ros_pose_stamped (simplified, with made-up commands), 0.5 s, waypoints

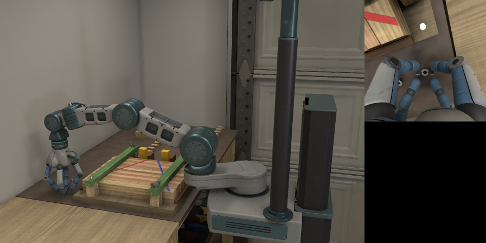R 742 86 29, 0 0 -100, 91 41 0, 40, tips 0 -30 156, 29 0 156, 0 29 156, -29 0 156. Base. Camera -111 1288 679, 29 -92 -27, -96 -29 -1
pose: {position: {x: 0.7422, y: 0.0862, z: 0.0289}, orientation: {x: -0.543, y: -0.840, z: 0.001, w: 0.000}}
gripper: {position: 0.0395}
thumb: {thumb_x: 0.0000, thumb_y: -0.0300, thumb_z: 0.1563}
index: {index_x: 0.0289, index_y: 0.0000, index_z: 0.1560}
middle: {middle_x: 0.0000, middle_y: 0.0285, middle_z: 0.1560}
ring: {ring_x: -0.0285, ring_y: 0.0000, ring_z: 0.1560}
base: {forward: 0.0000, left: 0.0000, turn_left: 0.000}

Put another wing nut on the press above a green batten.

pose: {position: {x: 0.7426, y: 0.0855, z: 0.0156}, orientation: {x: -0.543, y: -0.839, z: 0.000, w: -0.001}}
gripper: {position: 0.0115}
thumb: {thumb_x: 0.0000, thumb_y: -0.0158, thumb_z: 0.1522}
index: {index_x: 0.0093, index_y: 0.0000, index_z: 0.1491}
middle: {middle_x: 0.0000, middle_y: 0.0084, middle_z: 0.1492}
ring: {ring_x: -0.0094, ring_y: 0.0000, ring_z: 0.1492}
base: {forward: -0.0001, left: 0.0000, turn_left: 0.000}
